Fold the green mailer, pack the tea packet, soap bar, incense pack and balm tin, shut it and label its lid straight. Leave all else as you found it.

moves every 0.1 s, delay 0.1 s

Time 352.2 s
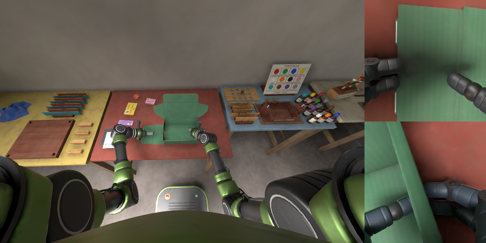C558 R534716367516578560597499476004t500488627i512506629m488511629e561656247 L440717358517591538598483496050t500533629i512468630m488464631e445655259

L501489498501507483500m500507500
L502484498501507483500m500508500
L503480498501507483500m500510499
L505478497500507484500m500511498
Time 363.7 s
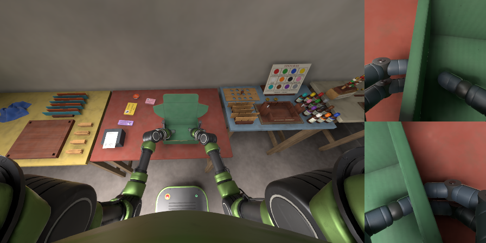C558 R534716367516578560597499476003t500488627i512506629m488511629e561655247 L474713365489580560599508507027t500523630i512478631m488478630e450656245

L494502498495501498500t500496500i500504500m500503500
L494502498494502498500t500495500i500505500m500505500
L496502498494501498500t500496501i500505501m500504501
L498502498495501499500t500501500i500505500m500505500
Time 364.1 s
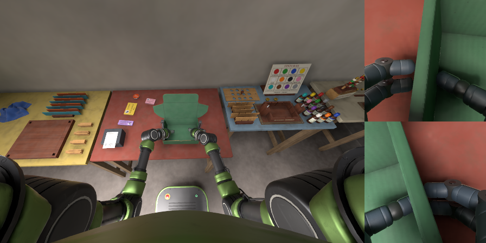C558 R534716367516578560597499476003t500488627i512506629m488511629e561656247 L473713364491583556600507506021t500520630i512481631m488481630e450656247

L499502499495500500500i500505500m500505500
L500501499496500500500i500506500m500505500
Li500505500m500505500
Li500505500m500505500
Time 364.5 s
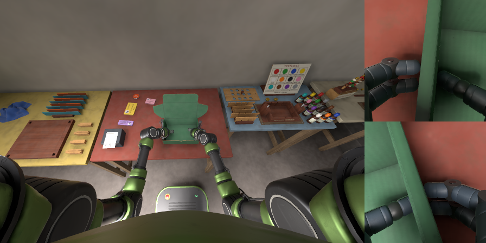C558 R534716367516578560597498476004t500488627i512506629m488511629e561655247 L472714364492586551600506505017t500521630i512487631m488486631e450655249

Li500505500m500505500
Li500500499m500505500
L501502499504500500500t500494497i500504497m500503498
L501505500509500500500t500486492i500510494m500508494
